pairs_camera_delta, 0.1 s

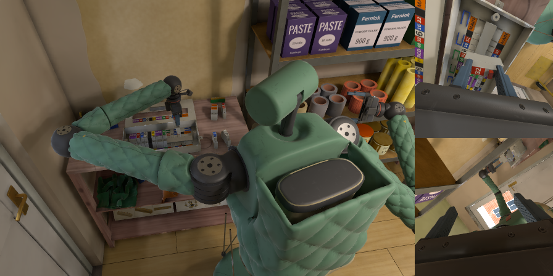R 633 -144 1350, -99 -12 7, -8 92 39, 110. L -154 -92 1490, 3 71 70, 31 66 -68, 44. Base. Camera 1139, -2 -71 -71

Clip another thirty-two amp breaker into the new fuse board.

R: position x=-1 y=+0 z=-1 rotation rx=+0.0 ry=+0.0 rz=-0.1 | L: position x=-42 y=+3 z=-2 rotation rx=+0.4 ry=+5.6 rz=+5.9 grip=-12 | base forward=+0 left=+0 turn_left=+0.0
